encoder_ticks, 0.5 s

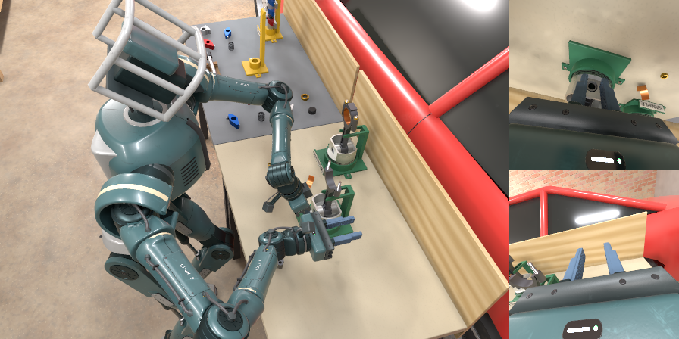R joints 90 50 -119 123 -31 -60 -63, 539 -124 256, 94 34 0, 34 -94 0, 36. L joints 68 22 -91 109 -138 92 -72, 441 43 75, 42 8 -90, -33 94 -7, 23. Torso joints 397. Base. Camera 344 -733 1170, -5 65 -76, 100 9 0
3075,2616,695,3452,1694,1362,1336,36,2821,2294,1013,3288,482,3097,1232,23,397,0,0,2048

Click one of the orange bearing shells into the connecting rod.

3075,2616,695,3452,1694,1362,1336,36,2827,2276,1017,3345,493,3155,1279,40,397,0,0,2048
